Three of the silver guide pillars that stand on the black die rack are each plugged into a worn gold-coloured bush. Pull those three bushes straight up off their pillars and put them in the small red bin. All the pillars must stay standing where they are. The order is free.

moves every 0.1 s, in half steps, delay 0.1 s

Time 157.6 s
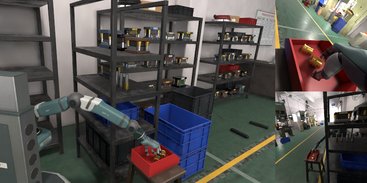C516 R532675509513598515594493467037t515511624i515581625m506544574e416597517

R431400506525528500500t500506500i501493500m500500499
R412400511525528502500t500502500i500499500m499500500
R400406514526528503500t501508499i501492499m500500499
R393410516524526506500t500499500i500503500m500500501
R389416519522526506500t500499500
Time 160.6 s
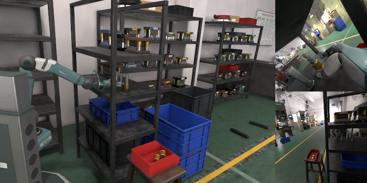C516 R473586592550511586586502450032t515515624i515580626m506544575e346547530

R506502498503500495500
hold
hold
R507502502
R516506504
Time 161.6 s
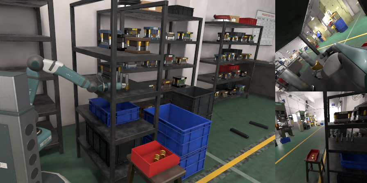C516 R480589594551508586586500449032t515515624i515580626m506544575e355548533

R519508524
R512506522500498500500
R509502516
hold
R501500502500500500500
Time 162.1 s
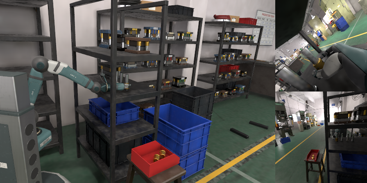C516 R484590599549508587587500451032t515515624i515580626m506544575e361550536

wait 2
Rt500505500i500495500
hold
Rt500505500i500495500
Rt500504500i500495500
Rt500504500i500495500
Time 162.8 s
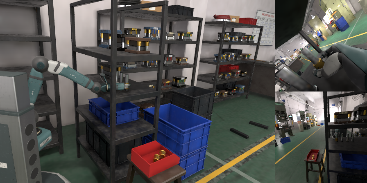C516 R484591599549508587587500451025t515519624i515575626m506544575e361550536

Ri500495500
Rt500504500i500494500
Rt500504500i500494500
Rt500504500i499500500
Rt500503499i500494498
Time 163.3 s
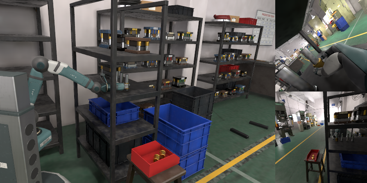C516 R484591599549508587587500451018t515523625i515569626m506544575e361550536

Rt501513497i502485496m500500497
Rt502522493i504475492
Rt502526492i504474491m500500497
R500494500m500500497
R500488500501500502500m500500497
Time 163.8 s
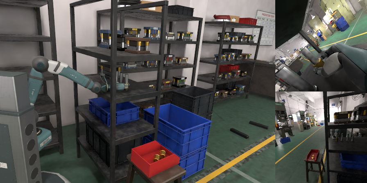C516 R484591599549508587587500451015t516525624i516567625m506544572e361550536

R500484500503500503500m500500497
R498480501m500500497
R498482501
R500480500t506525492m500500497
R499480498
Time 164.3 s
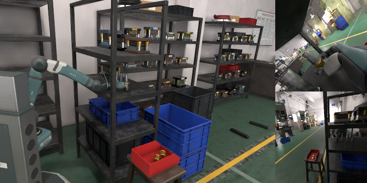C516 R484588600549508587587502451015t512525624i515567625m506544567e360549536

R499482498t507525492m500500497
R498484499
R500484500
R498482501m500501498
R500484500
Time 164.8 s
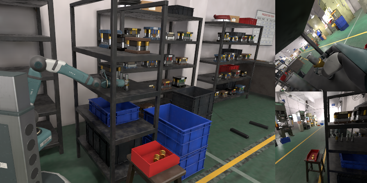C516 R484584599549508587587502451015t514525624i515567625m506544564e358549535

R499484498
R499484498
R498482501
R498482501
R500484500
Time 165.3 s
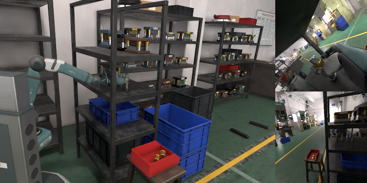C516 R484580600549508587587502451016t514525624i515567625m506545562e357549535

R499484498
R499484498
R498484499
hold
R500494500
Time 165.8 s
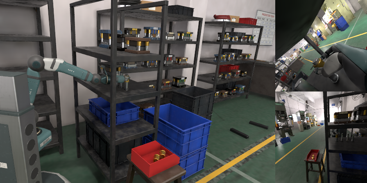C516 R484577599549508587587502451016t514525624i515567625m506545562e356548534

hold
hold
Rt506522494i503478493
Rt505516496i502483496
R498502501505500497500t505512497i501487497
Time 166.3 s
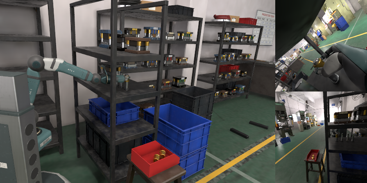C516 R484577599549508587587502451016t514525624i515567625m506545562e356548534

R498506501511500493500t504509498i501490498
R500512500514500490500t504507499i501492498
R500514500516500490500t503506499i501493498
R500516500514500490500t502505499i501495499m500500502
R500516500512500493500t500505499i501496499
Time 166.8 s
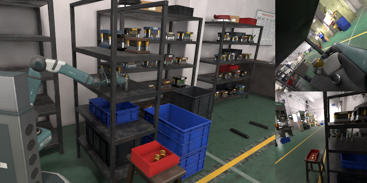C516 R484577599549495587587500451018t518523625i515567625m506545562e358549535

R502512499507500496500t498505499i501497499m500499503
Rt496504499m500499503
R502506499500500500500m500499503
Ri500497500m500500503
Ri500498500
